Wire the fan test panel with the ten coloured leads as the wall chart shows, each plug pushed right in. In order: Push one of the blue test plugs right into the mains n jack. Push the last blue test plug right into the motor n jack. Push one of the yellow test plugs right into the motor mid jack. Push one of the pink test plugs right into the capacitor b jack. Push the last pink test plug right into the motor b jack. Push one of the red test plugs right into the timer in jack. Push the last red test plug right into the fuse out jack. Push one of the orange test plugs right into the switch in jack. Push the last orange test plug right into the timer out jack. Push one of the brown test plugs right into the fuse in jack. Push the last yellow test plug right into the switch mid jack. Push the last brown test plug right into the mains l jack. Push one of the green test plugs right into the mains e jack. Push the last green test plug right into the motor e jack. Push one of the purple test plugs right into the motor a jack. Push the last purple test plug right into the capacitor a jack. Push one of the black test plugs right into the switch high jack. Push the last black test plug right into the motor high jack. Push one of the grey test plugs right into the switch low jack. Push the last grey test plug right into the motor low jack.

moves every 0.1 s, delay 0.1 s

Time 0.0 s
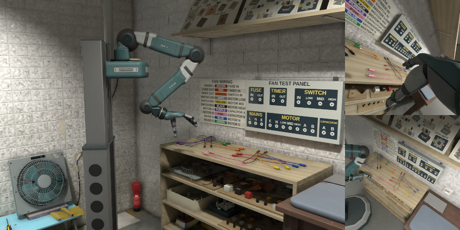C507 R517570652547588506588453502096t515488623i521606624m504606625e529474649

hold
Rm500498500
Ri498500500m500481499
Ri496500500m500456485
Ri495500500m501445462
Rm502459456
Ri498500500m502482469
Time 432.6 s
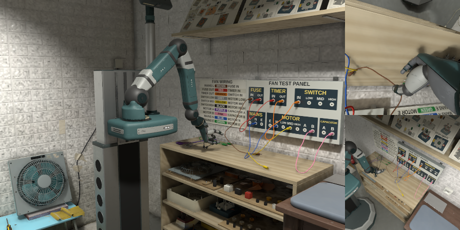C507 R567589686594521527471590533025t515519624i515575625m506544574e508465653

Ri500499500
R506503499t500503500i500496499
R516507496499501499500t501512499i501487498m500500497
R525511495498502499500t500505499i500495499m500500499
R529512495498502499500t500513497i501488497m500500498
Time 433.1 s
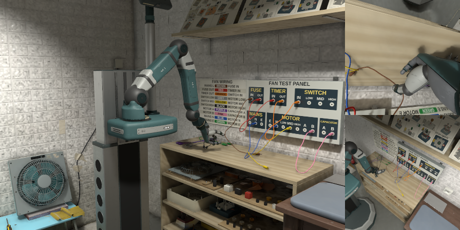C507 R570590685594520526472590532019t516523624i516570625m506544574e510467653

R527510497498502499500t499494501i499506501m500500502
R524507501
R516503503500501500500
R507501501
Rt500499500
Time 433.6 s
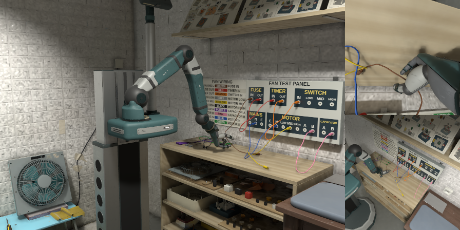C507 R583595685595520523473591531020t515522624i515571625m506544574e516473653

hold
Rt500502500
Rt500505500i500496500
hold
Rt500504500i500496500
Rt500504500i500496500
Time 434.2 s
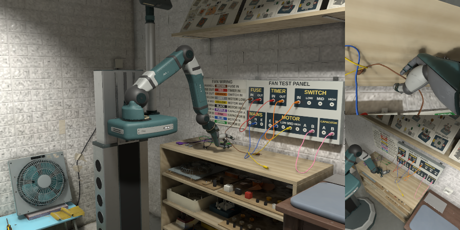C507 R584595684595520522474591531016t515525624i515570625m506544574e516473652

Rt500504500i500496500
Rt500504500i500496500
Rt500504500i500495500
Rt500504500
Rt500504500i500495500
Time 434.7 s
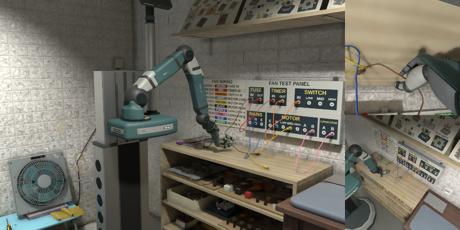C507 R584595684595520522474591531008t515531624i516564625m506544574e516473652

Rt500504500i500495500
Rt500504500i501495500
Rt500504500i501495500
Rt500504500i501495500
Rt500504500i500495500
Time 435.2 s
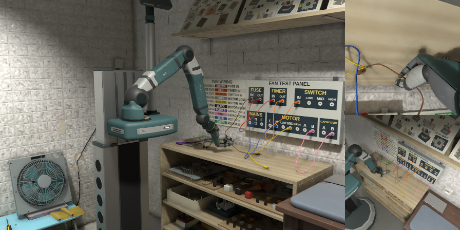C507 R584595684595520522474591531000t515537624i516557626m506544574e516473652

Rt500504500i500495500
Rt499504500
Rt500508498i501491497m500500499
Rt502518493i504481492m500500497
Rt501508498i501494498
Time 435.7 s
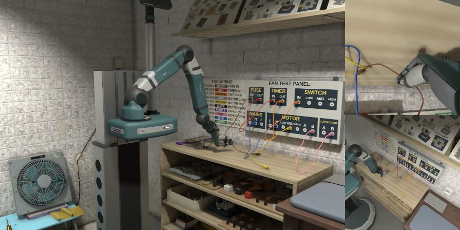C507 R584595684595520522474591531000t515540625i517551625m506544574e516473652

Rt501513496i502489496m500500497
Rt502523491i504478490m500500497
Rt504530486i506470484m500500497
Rt502512496i502490496m500500497
Rt505530485i505472484m500500497
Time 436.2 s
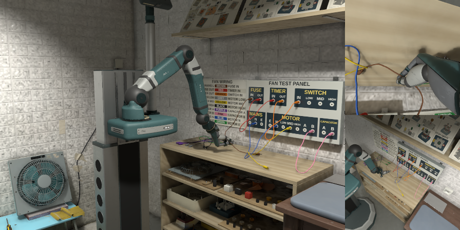C507 R584595684595520522474591531000t513542625i517549625m506544569e516473652

Rm500500497
Rt505530486i505471484m500500497
R496498495500501501500m500500497
R491495489499501502500
R487494485498501503500m500501498
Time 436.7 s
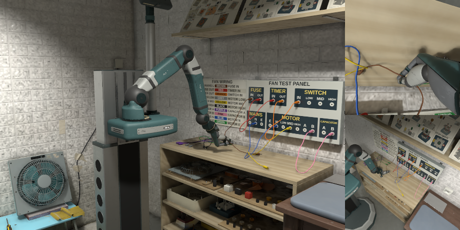C507 R583595684595521522473591531000t510544624i518549625m506544565e516473652

R485494485497501504500
R486495487497501505500
R487497490497501506500
R492498495497500504500
R497499498499500502500
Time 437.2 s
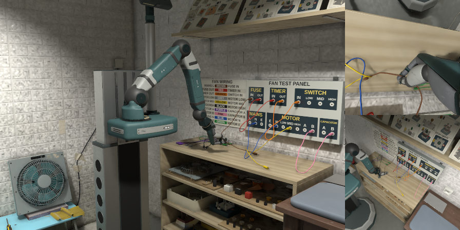C507 R576592677594529519466590527000t510544624i518548625m506545563e512466648

hold
R500500500500500500500
Rt510524489
Ri503483489
hold
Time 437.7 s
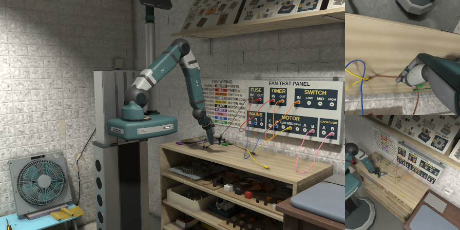C507 R575592676593531519465590526000t509551621i519539621m506545563e511465648

hold
R496506497498499502500
R493513494496498504500
R491515492495498504500
R490515492495498504500
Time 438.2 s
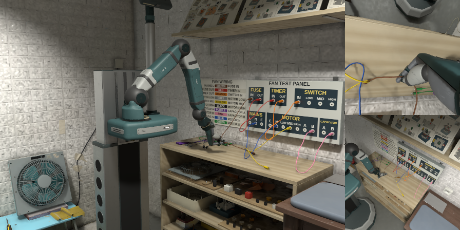C507 R573595675592534519462590523000t509551621i519539621m506545563e512466648

R488512493495497505500
R486510493495497505500
R485507494496497504500
R486504495496496503500
R491502497
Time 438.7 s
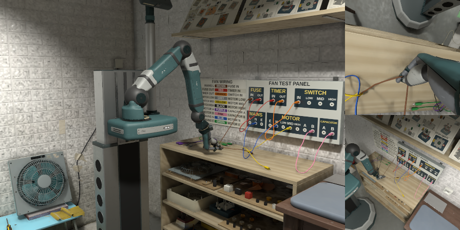C507 R567601672588543521454588513000t509551621i519538620m506545563e513468649

hold
R497502498i503484490
hold
R498500497
R499490495500502501500
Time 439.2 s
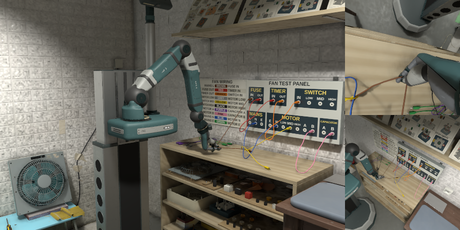C507 R565602672587545522452587510000t509551621i519538620m506545563e512467649

R499480492500504503500
R499473489500505504500
R498471487499506505500
R495472484498506506500
R492474482498505506500
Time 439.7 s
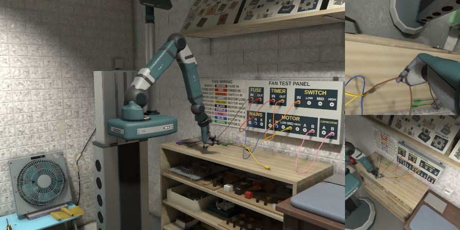C507 R564591667585550515448584513000t509551621i519539621m506545563e505458643

R490476481497505507500
R490476481497506507500
R491475481497505507500
R491474482497504506500
R491473484498504506500
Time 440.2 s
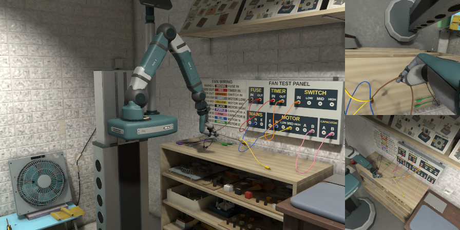C507 R558578657579561505439578515000t509551621i519539621m506545563e492448634

R492473486498503505500
R494476488498502504500
R495480490498502504500
R498488494
R500496497
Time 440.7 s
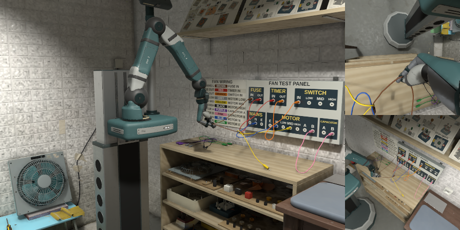C507 R553565650573568499433573515000t509551621i519539621m506545563e480443627

hold
hold
hold
hold
R507508499500501499500
